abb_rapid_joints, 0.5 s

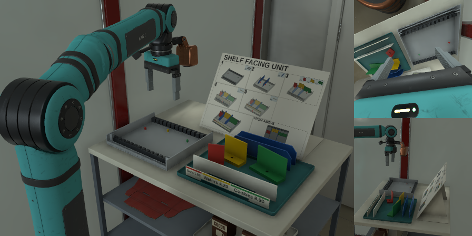R joints -26 -5 93 0 92 26, 544 238 239, 0 0 -100, 0 100 0, 110. Camera -188 -601 658, 62 66 -42, 72 -69 -2
MoveAbsJ [-26.3,-5.2,92.8,0.0,92.4,26.3], vmax, fine, tool0;
g_MoveTo 110.0;

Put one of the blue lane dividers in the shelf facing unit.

MoveAbsJ [-22.2,-4.3,93.0,-0.1,91.4,32.6], vmax, fine, tool0;
g_MoveTo 75.9;
